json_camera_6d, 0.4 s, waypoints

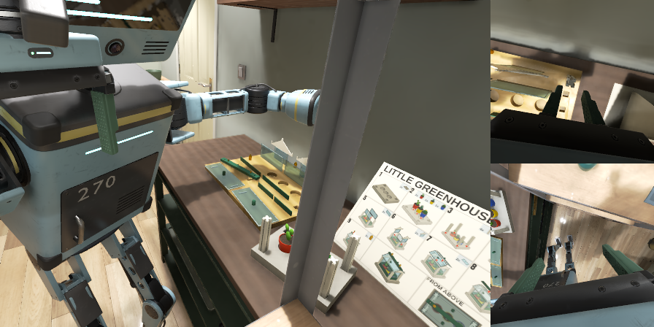R -198 -3 279, -7 89 44, -50 35 -79, 110. L 349 1 1007, 15 82 55, 50 42 -76, 36. Base. Camera 600, 7 -89 -44
{"right": {"position": [-0.198, -0.003, 0.279], "rotation": [0.862, 0.275, -0.426, -0.503, 0.353, -0.789], "gripper": 0.110}, "left": {"position": [0.349, 0.001, 1.007], "rotation": [0.854, -0.390, 0.345, 0.497, 0.416, -0.761], "gripper": 0.036}, "base": [0.000, 0.000, 0.000]}

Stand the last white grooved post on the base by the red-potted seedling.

{"right": {"position": [-0.198, -0.003, 0.279], "rotation": [0.862, 0.275, -0.426, -0.503, 0.353, -0.789], "gripper": 0.110}, "left": {"position": [0.362, 0.003, 1.022], "rotation": [0.854, -0.395, 0.339, 0.496, 0.416, -0.762], "gripper": 0.036}, "base": [0.000, 0.000, 0.000]}
